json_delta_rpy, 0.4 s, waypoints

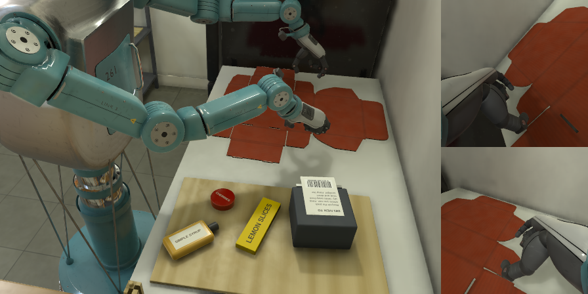R 616 116 50, -6 50 -86, 100 -4 -9, 41, tips 15 8 117, 15 86 119, 6 44 74. L 618 445 51, -9 1 -100, -99 12 9, 42, tips 15 -8 118, 15 -86 118, 6 -44 74. Base. Camera 548 -770 675, -15 76 -63, 98 19 -1

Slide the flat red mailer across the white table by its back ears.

{"right": {"position": {"x": -0.4, "y": 0.7, "z": -7.2}, "rotation": {"roll": 0.0, "pitch": 0.1, "yaw": 0.0}, "thumb": {"thumb_x": -0.1, "thumb_y": -0.1, "thumb_z": 0.0}, "middle": {"middle_x": 0.0, "middle_y": 0.0, "middle_z": 0.1}}, "left": {"position": {"x": 1.7, "y": 0.5, "z": -6.8}, "rotation": {"roll": 0.0, "pitch": 0.1, "yaw": 0.0}, "grip": 0.44, "thumb": {"thumb_x": 0.0, "thumb_y": 0.5, "thumb_z": 0.1}, "index": {"index_x": 0.0, "index_y": -0.1, "index_z": 0.0}, "middle": {"middle_x": 0.0, "middle_y": -0.1, "middle_z": 0.0}}, "base": {"forward": -0.1, "left": 0.0, "turn_left": 0.0}}
